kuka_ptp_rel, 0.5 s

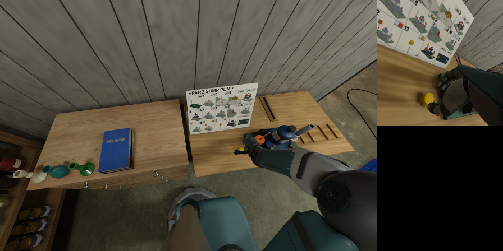R joints -59 34 126 -17 0, 300 428 921, 0 0 -100, 52 86 0, 44, tips 15 17 124, 23 77 125, 7 76 125. Torso joints 703. Base. Head 83 62. Camera -52 237 1635, 6 47 -88, 99 -12 0

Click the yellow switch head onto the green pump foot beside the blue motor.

PTP_REL {A1 0.14, A2 3.87, A3 -0.90, A4 -2.98, A5 -0.11}
GRIP(45.0)
